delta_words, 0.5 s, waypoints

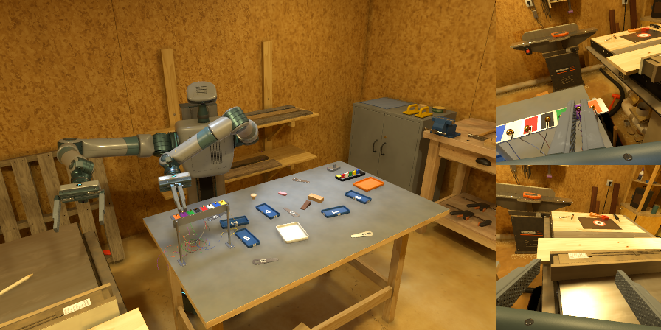R -582 628 1006, 26 41 -88, -96 0 -28, 128. L -276 689 1194, 32 41 -86, -94 0 -35, 9. Base. Camera 909, -1 39 92, 100 3 0

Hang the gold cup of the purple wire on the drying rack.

R right 0 L right 3 down 3 near 4 tipaway 0 close 3 B500500500
